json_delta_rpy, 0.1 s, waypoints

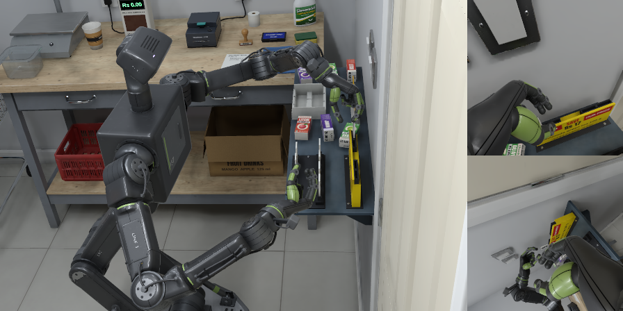R 500 -141 208, 5 84 54, 62 39 -68, 27, tips 15 26 125, 24 68 126, 7 67 126, -10 41 66, -21 39 59. L 588 151 187, 11 -41 -90, -99 -14 -5, 22, tips 15 -28 124, 24 -65 125, 6 -65 125, -10 -41 61, -22 -39 56. Base. Camera 707 -1403 1188, -24 78 -58, 97 22 -10

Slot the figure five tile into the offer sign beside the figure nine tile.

{"right": {"position": {"x": 0.5, "y": -0.5, "z": -0.3}, "grip": 0.29, "thumb": {"thumb_x": 0.1, "thumb_y": -0.4, "thumb_z": 0.1}, "index": {"index_x": -0.5, "index_y": -0.2, "index_z": 1.0}, "middle": {"middle_x": 0.0, "middle_y": -0.1, "middle_z": 0.0}, "ring": {"ring_x": -0.1, "ring_y": 0.1, "ring_z": -0.5}, "little": {"little_x": 0.7, "little_y": 0.2, "little_z": -0.3}}, "left": {"position": {"x": -28.2, "y": -70.7, "z": -15.0}, "rotation": {"roll": 0.0, "pitch": -0.6, "yaw": -0.6}, "grip": 0.24, "thumb": {"thumb_x": -0.6, "thumb_y": 0.1, "thumb_z": 0.0}, "index": {"index_x": 0.0, "index_y": -0.4, "index_z": 0.1}, "middle": {"middle_x": 0.0, "middle_y": -0.4, "middle_z": 0.0}, "ring": {"ring_x": 0.0, "ring_y": 2.1, "ring_z": 3.4}, "little": {"little_x": 0.4, "little_y": 0.0, "little_z": 0.6}}, "base": {"forward": -0.3, "left": 0.3, "turn_left": 0.0}}
